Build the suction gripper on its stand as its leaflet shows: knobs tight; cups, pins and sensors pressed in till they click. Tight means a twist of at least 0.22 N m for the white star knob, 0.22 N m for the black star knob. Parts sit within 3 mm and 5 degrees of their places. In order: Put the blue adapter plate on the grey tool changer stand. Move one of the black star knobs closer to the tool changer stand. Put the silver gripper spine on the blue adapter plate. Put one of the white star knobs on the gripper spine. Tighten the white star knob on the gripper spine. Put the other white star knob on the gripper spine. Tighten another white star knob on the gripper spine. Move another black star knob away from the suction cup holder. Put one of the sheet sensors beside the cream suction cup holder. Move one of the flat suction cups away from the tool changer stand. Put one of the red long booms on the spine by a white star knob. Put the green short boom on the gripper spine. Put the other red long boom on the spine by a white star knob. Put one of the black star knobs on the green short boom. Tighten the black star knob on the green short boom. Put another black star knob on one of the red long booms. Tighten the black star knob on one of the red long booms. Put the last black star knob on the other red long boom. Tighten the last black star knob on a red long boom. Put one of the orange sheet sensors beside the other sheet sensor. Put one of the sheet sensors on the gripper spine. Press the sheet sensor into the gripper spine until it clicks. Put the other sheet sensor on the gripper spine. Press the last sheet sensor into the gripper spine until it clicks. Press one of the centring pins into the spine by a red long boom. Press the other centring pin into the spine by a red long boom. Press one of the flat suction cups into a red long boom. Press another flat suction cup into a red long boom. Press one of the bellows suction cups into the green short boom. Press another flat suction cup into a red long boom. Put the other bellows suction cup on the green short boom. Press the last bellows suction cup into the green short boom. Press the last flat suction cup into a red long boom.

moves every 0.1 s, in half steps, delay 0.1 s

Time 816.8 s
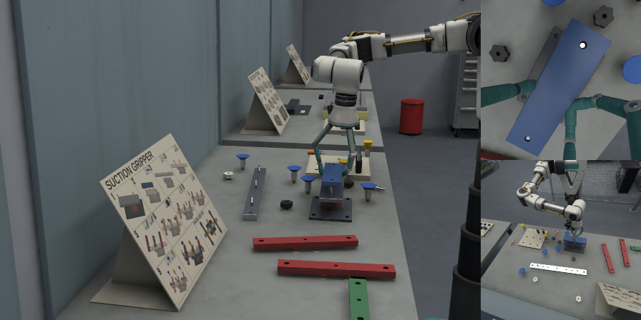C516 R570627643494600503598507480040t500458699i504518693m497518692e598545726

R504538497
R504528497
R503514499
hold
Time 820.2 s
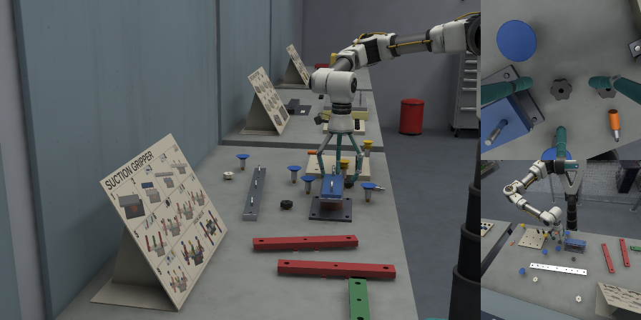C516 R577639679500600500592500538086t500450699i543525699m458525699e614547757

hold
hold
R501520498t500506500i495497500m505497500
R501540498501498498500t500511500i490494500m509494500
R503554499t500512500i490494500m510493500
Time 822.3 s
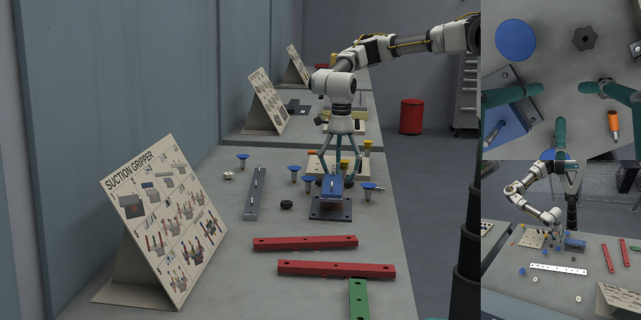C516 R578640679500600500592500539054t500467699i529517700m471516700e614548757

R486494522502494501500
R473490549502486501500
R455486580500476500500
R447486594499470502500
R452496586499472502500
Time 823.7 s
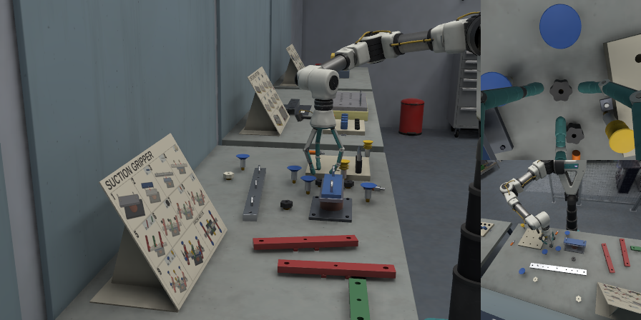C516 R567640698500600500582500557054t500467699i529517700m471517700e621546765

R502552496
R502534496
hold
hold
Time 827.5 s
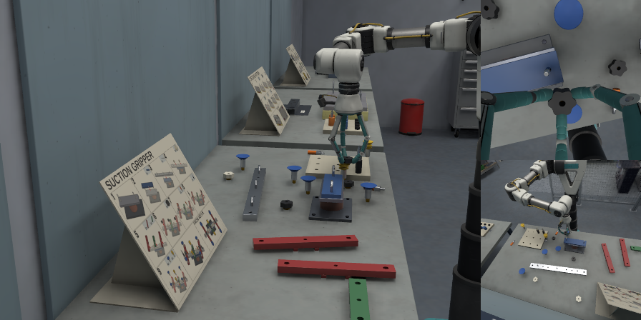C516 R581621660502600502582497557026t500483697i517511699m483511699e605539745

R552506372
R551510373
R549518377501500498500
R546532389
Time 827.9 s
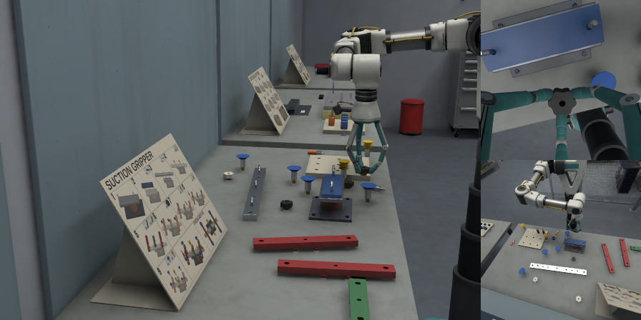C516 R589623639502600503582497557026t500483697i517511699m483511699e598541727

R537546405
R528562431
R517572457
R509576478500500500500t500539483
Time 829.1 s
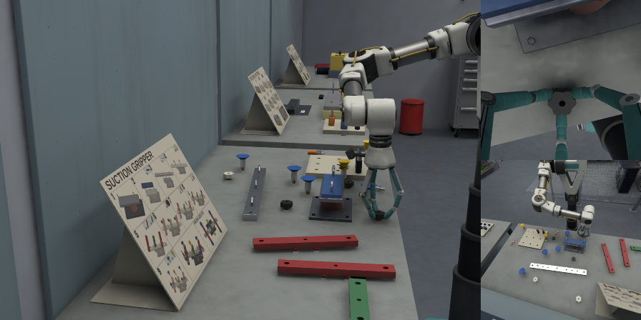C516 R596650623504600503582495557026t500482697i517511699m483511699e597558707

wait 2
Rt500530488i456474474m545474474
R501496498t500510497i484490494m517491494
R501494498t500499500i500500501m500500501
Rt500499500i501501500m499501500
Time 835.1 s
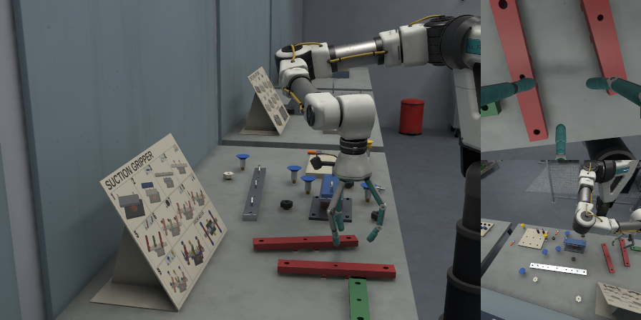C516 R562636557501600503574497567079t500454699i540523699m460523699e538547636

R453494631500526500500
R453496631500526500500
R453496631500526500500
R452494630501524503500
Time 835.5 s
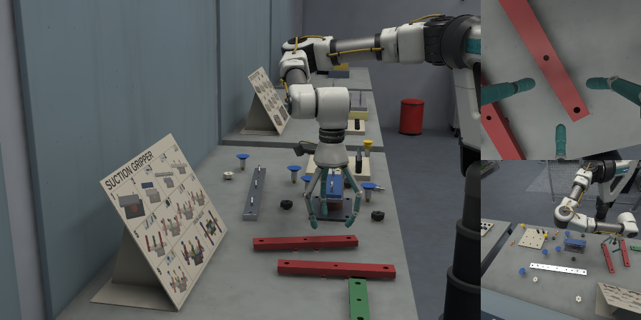C516 R553635580501600502583498555079t500454699i540523699m460523699e545544661

R452494630501524503500
R452494630501526503500e582474616
R453494631502526501500
R453494631500526500500
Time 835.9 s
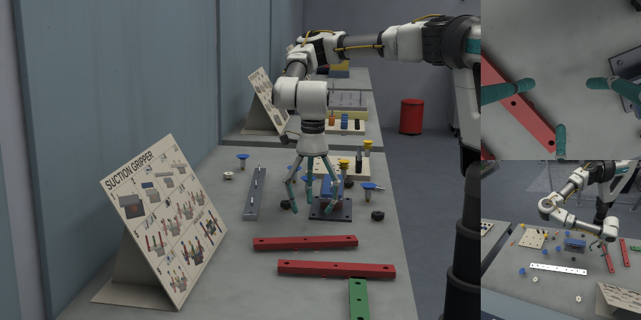C516 R545635602501600502590498543079t500454699i540523699m460523699e557541683

R453494631500526500500
R453494631499526502500
R453494631501526503500
R452494630501526503500
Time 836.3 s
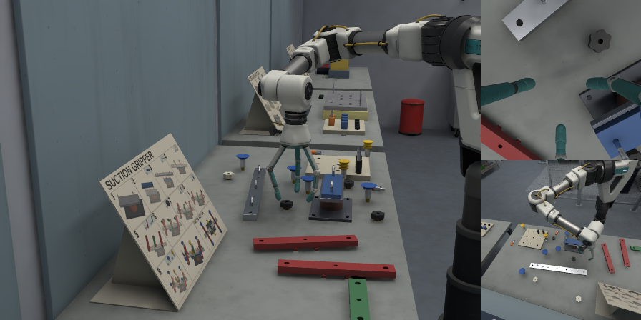C516 R536634624501600501596499529079t500454699i540523699m460523699e572537698

R452494630502526501500
R452494630500526500500
R451494632499524502500
R453494631499524502500
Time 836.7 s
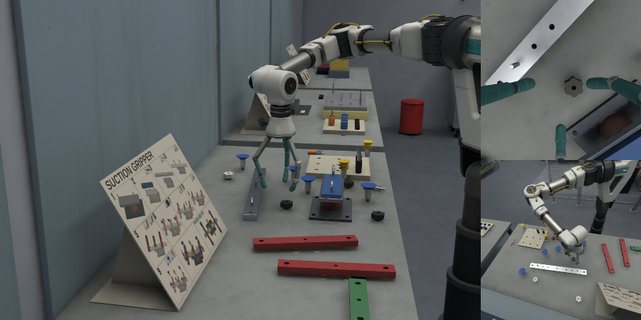C516 R528634646501600501599499514079t500454699i540523699m460523699e585536707

R453496631501526503500
R455498628501526503500
R454500620501524503500
R464506596501522503500
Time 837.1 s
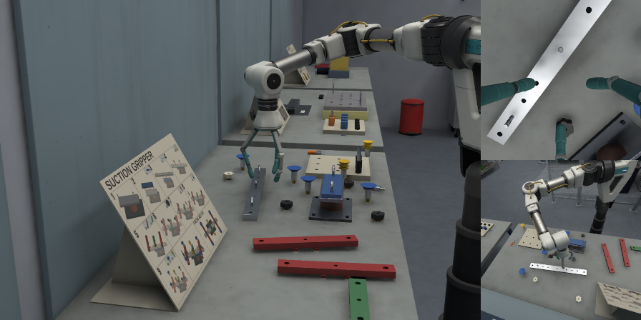C516 R519634668500600500600500499079t500454699i540523699m460523699e593535711

R475514570502518501500
R489512539
hold
hold
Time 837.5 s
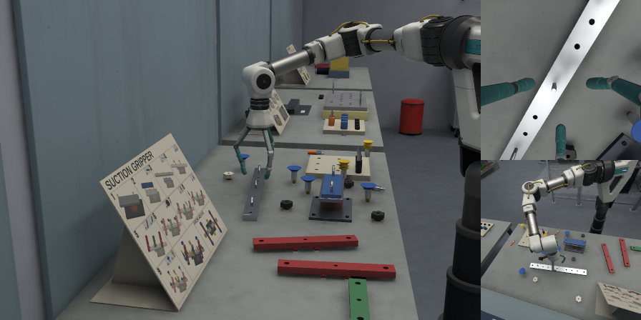C516 R515636680500600501599500490079t500454699i540523699m460523699e594535711

hold
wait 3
R502496496
R503496495
hold
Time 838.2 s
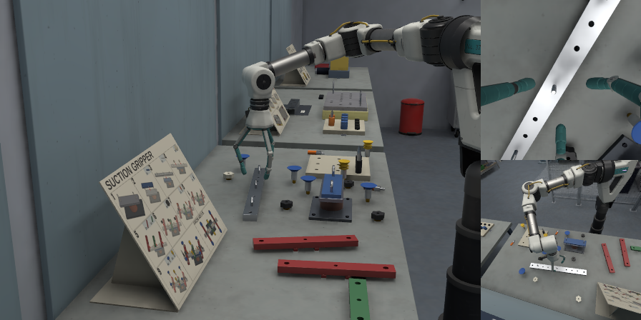C516 R515636680500600501599500490079t500454699i540523699m460523699e594535711

hold
hold
R499518497497500501500
R497540496e485504495
R499560497e479510489
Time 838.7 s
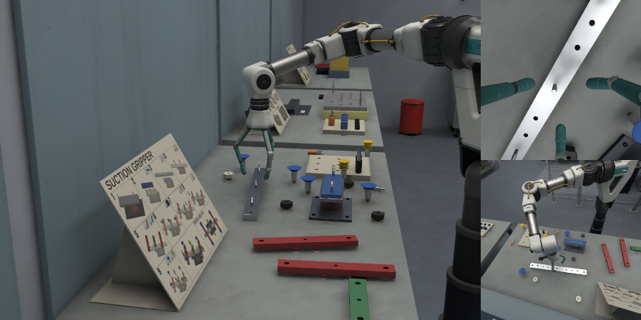C516 R515636680500600501599500490079t500454699i540523699m460523699e594535711

R499564497e479512489
R504560497e479514489
R503550499e480512490
R504532497
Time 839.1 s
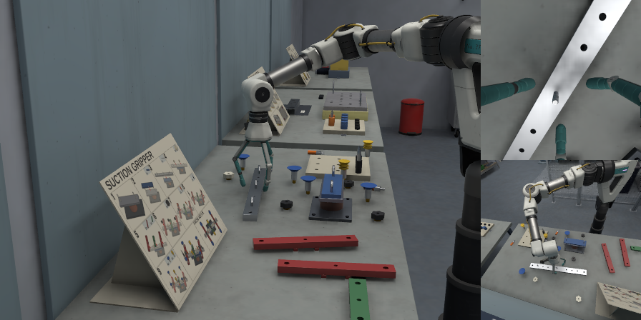C516 R514647679500600500599500490079t500454699i540523699m460523699e590537710

R503516499
hold
hold
hold
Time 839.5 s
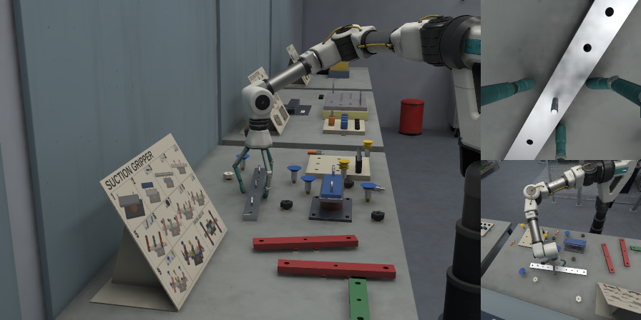C516 R514651679500600500599500490079t500454699i540523699m460523699e589538709

Rt500503500i498499500m502499500
Rt500508500i493496500m507496500
Rt500512500i490494500m510494500
Rt500512500i490494500m510494500
Rt500511500i490494500m510494500
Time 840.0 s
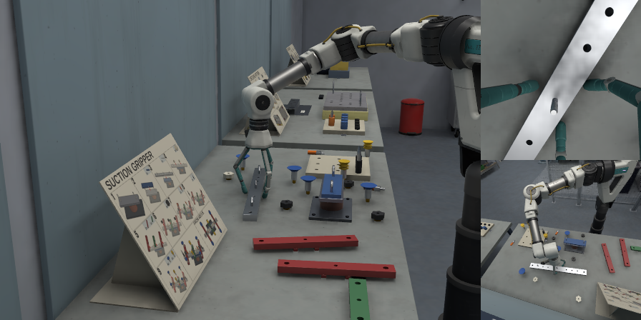C516 R514651679500600500599500490065t500461699i534519699m466519699e589538709

Rt500511500i490494500m510494500
Rt500507499i491494498m509494498
Rt500526491i471481488m529481488
Rt500544482i453469474m547469474
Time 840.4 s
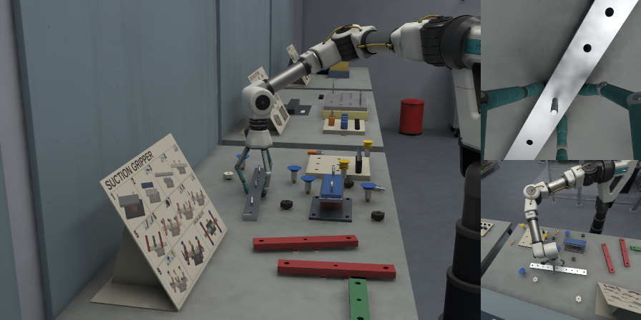C516 R514651679500600500599500490048t500468700i524516700m476516700e589538709

Rt500551478i454466472m546466472
R502490496t500552477i473466480m527466480
R504474497t500548480i479465483m521465483
R501454498i481464484m519464484
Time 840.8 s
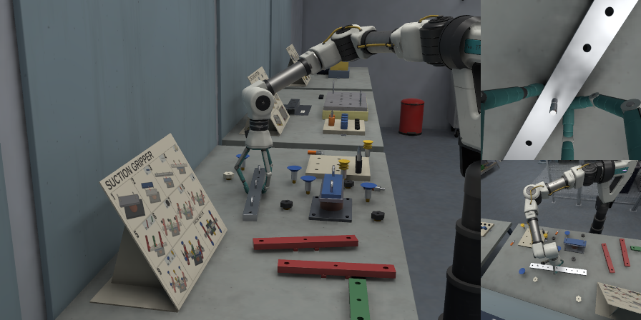C516 R514652679499600500599500490028t500468698i504514693m496514693e589538709

R501440498i482464484m518464484
R502440496i483463484m516463484
R503450495t500551479i485464485m515464485
Ri487464486m513464486
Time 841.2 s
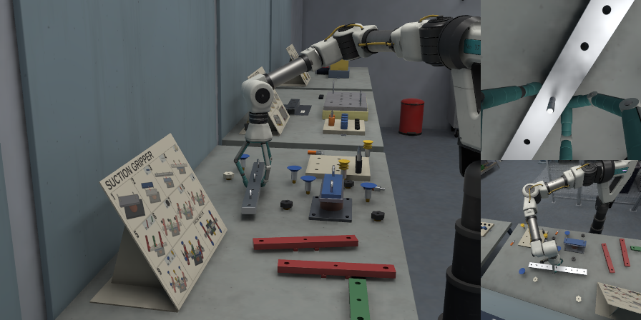C516 R514645680500600500599500490027t500465698i504511694m496511694e591536710

Ri489465487m511465487
Ri491465487m510465487
R504488497t500554480i467475477m533475477
hold
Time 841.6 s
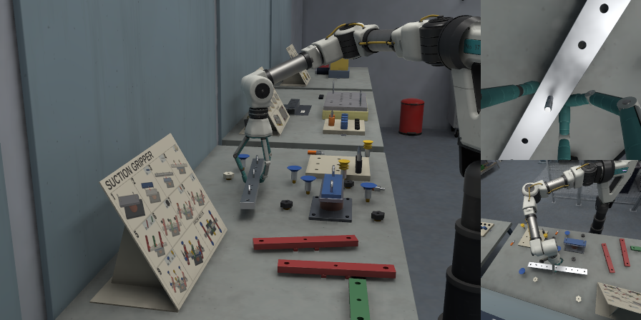C516 R514643679500600500599500490025t500462698i505508694m496508694e592536710

hold
hold
hold
hold
R529476483
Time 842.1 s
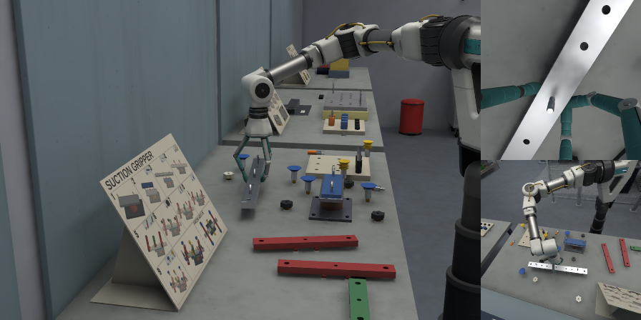C516 R514642679500600500599500490026t500465698i504511694m497511694e592536710

R553462466501502503500
R583446448501504503500
R602436437501506503500
R614432430500506500500
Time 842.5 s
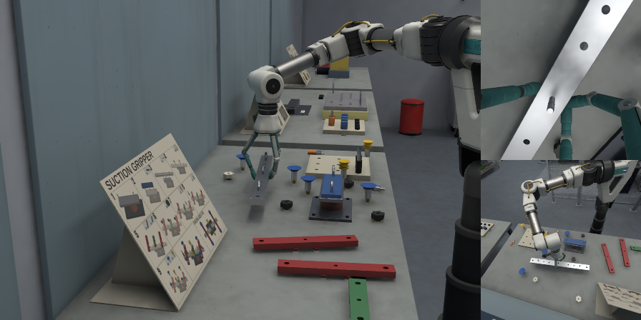C516 R523638674499600500599501488026t500465698i504511694m497511694e597534713

R616430427500506500500
R617430425500506500500
R616430427500506500500
R613434427500506500500
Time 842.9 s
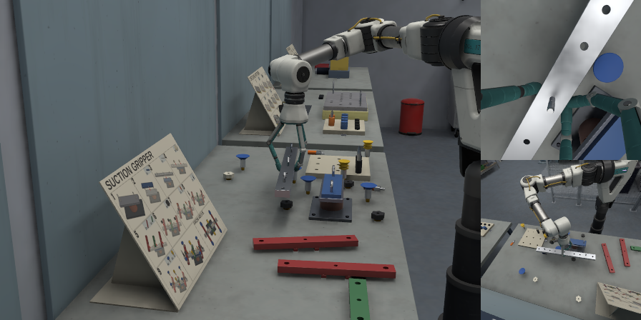C516 R541627662498600500599502485026t500465698i504511694m497511694e608532716

R606442433
R589460444500504500500
R568476458501504498500
R542488474t500551481
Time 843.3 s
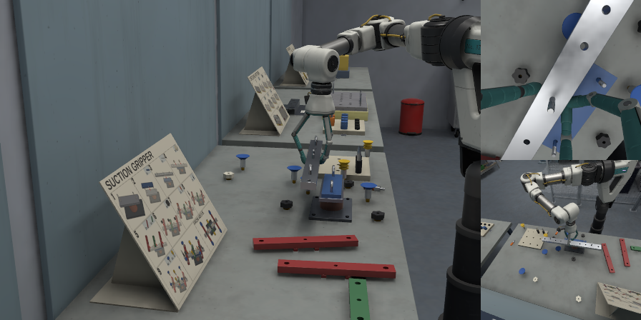C516 R558620652498600501598502482026t500465698i504511694m497511694e615530718

R521492486
hold
hold
R504492497
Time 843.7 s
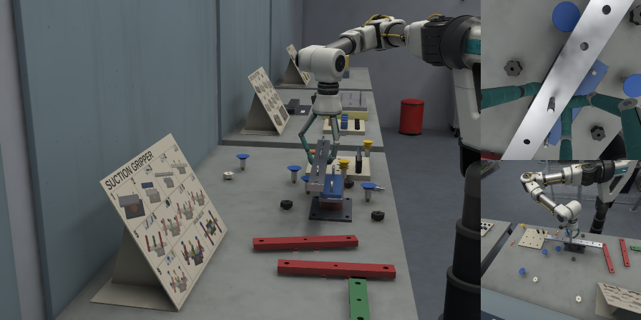C516 R562619650499600501598501481026t500465698i504511694m497511694e616530718

hold
hold
hold
R502494496
hold
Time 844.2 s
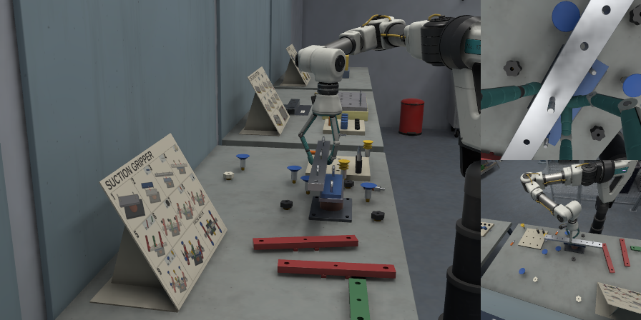C516 R562620650499600501598501481026t500465698i504511694m497511694e616530718

hold
hold
hold
R515492488
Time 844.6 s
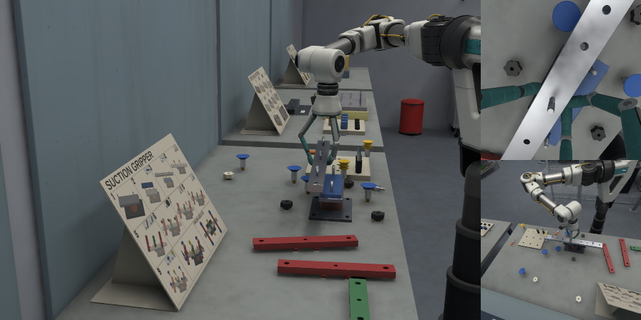C516 R561620650499600501598501481026t500465698i504511694m497511694e615530718

R527494478
R538496470499500502500e510504503
R540496466e509504505
R538496470e507504504
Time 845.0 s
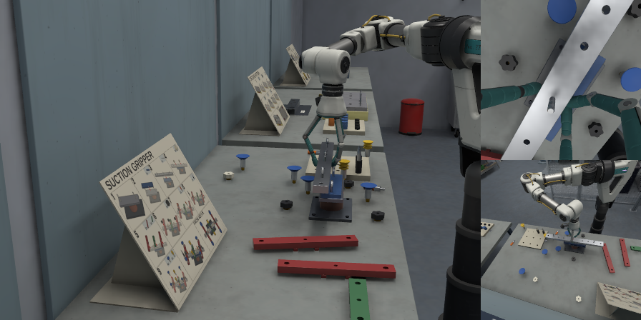C516 R565620647499600501598501481026t500465698i504511694m497511694e615531718

R531496473e505500503
R522498482e507500504
R512500490e510500503
R505502496
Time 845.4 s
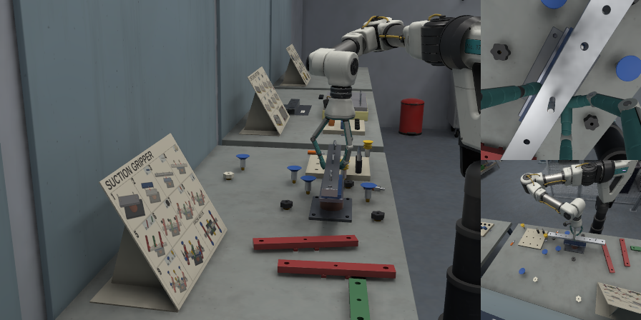C516 R570621643499600500598501481026t500465698i504511694m497511694e614531718

R504504497
R504504497
R504504497
hold
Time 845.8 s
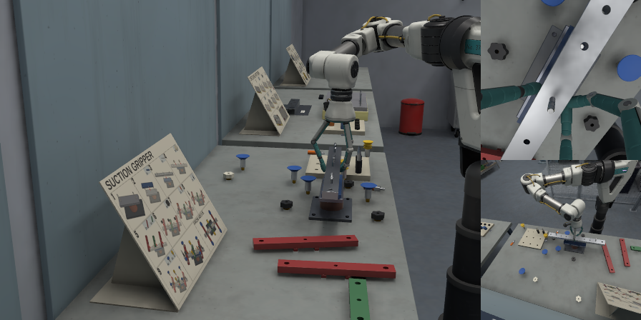C516 R570623643499600500598501481026t500465698i504511694m497511694e614531718

hold
hold
hold
R504510497
R504528497
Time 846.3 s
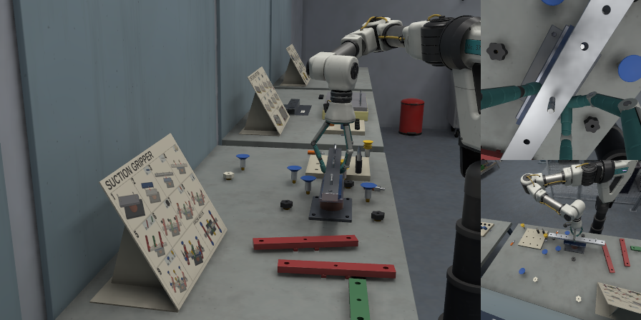C516 R570624643499600500598501481026t500465698i504511694m497511694e613531718

R504536497
R502530496
R504514497
hold
